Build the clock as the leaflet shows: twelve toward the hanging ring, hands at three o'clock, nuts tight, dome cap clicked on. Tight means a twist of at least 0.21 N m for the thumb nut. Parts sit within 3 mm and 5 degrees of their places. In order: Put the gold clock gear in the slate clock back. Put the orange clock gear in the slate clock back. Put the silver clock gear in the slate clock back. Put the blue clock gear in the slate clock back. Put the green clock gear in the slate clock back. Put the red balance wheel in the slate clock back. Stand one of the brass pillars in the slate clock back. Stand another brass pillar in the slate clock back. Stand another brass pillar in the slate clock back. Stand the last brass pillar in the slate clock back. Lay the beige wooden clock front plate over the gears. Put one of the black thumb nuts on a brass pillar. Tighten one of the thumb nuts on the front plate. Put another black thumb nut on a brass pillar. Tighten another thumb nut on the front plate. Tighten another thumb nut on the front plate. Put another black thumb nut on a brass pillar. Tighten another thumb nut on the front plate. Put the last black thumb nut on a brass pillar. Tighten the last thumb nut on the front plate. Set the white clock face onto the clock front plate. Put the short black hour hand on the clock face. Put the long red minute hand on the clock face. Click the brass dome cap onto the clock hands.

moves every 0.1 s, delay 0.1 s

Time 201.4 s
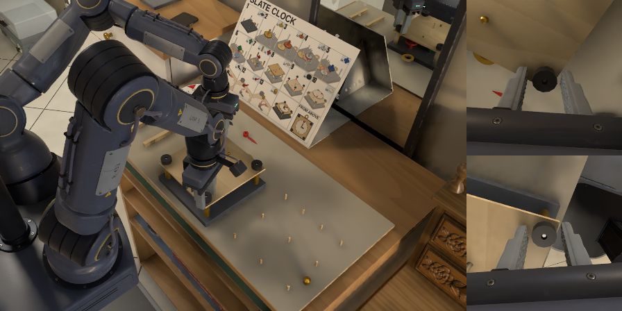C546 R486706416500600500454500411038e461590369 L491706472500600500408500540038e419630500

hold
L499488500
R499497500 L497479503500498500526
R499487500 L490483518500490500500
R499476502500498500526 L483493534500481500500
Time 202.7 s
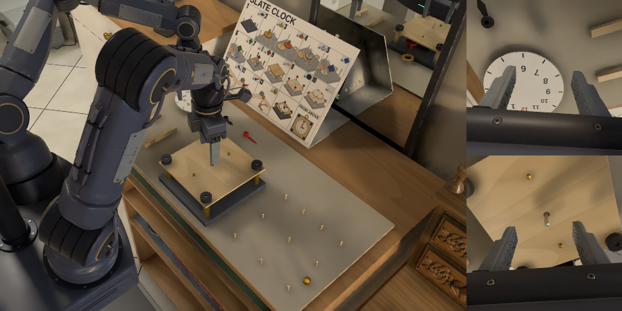C546 R488696448500600499544499410064e466593383 L471705512500600499406500465064e397624511

R502509554501453500500 L478507546501475500500
R502509553501454500500 L478507544500475500500
R502508552501454500500 L480508540500477500500
R502508553501454500500 L483511534500480500500
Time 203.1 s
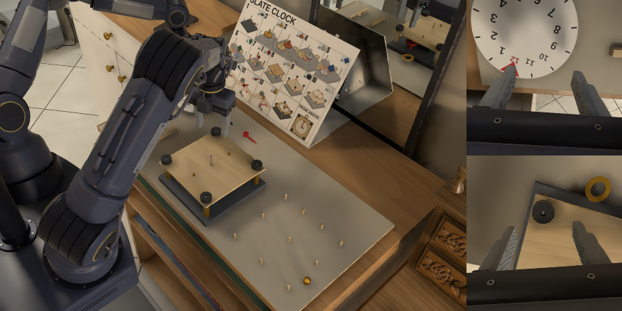C546 R489700472500600499592500461064e475604401 L462709533500600500426500432064e390625514

R502509554501453500500 L489514520500488500500
R502508553500454499500 L496513507
R502508553500454499500 L499508501
R501509552501455500500
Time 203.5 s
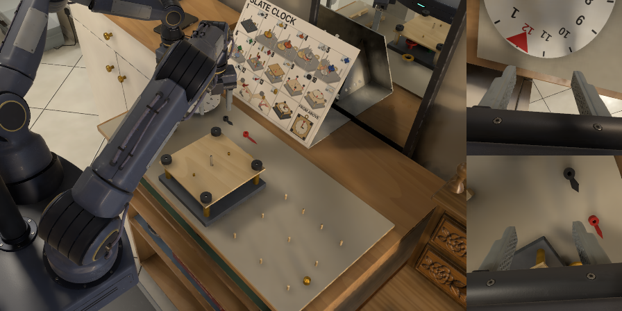C546 R490704496500600499595500530064e479620419 L458715540500600499437500422064e388628517

R501514546501459500500
R501518538501465499500 L500498498
R500519521501480499500
R501517507
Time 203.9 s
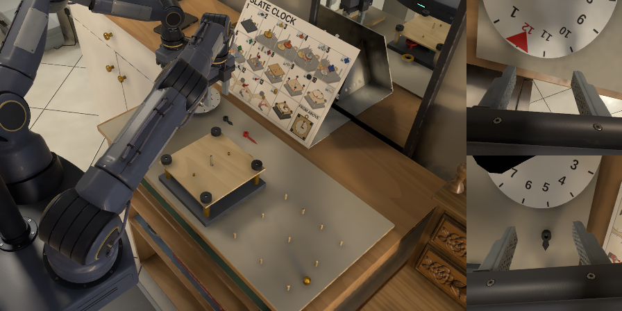C546 R490711514500600499564501577064e474641437 L458715541500600500437500422064e388628517

R501509501
hold
hold
hold
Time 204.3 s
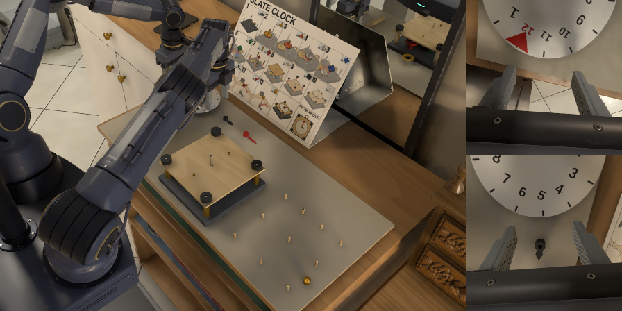C546 R490715516500600500563500578064e473646439 L458715540500600500437500422064e388628517

hold
R500499497 L500499498
L501499497
R500498497
hold
